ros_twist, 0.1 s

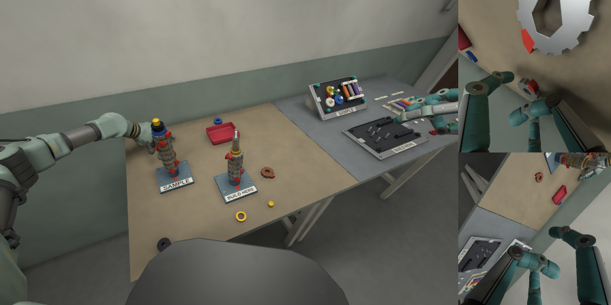R 482 -338 312, 51 50 -70, 50 50 71, 50, tips 0 28 102, 31 17 147, -31 18 147. L 683 379 9, 60 -28 -74, -68 31 -67, 65, tips 0 -28 102, 40 -23 147, -40 -23 147. Base. Head 7 45. Camera 106 10 550, 70 9 -71, 13 -99 0

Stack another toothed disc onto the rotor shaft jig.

right_twist: {linear: {x: 0.000, y: 0.000, z: 0.000}, angular: {x: 0.00, y: 0.00, z: 0.00}}
right_gripper: {position: 0.051}
right_thumb: {thumb_x: 0.000, thumb_y: 0.000, thumb_z: 0.000}
right_index: {index_x: 0.000, index_y: 0.000, index_z: 0.000}
right_middle: {middle_x: 0.000, middle_y: 0.000, middle_z: 0.000}
left_twist: {linear: {x: 0.000, y: 0.000, z: 0.000}, angular: {x: 0.00, y: 0.00, z: 0.00}}
left_gripper: {position: 0.065}
left_thumb: {thumb_x: 0.000, thumb_y: 0.000, thumb_z: 0.000}
left_index: {index_x: 0.000, index_y: 0.000, index_z: 0.000}
left_middle: {middle_x: 0.000, middle_y: 0.000, middle_z: 0.000}
cmd_vel: {linear: {x: 0.000, y: 0.000}, angular: {z: 0.00}}
head: {pan: 0.00, tilt: 0.00}
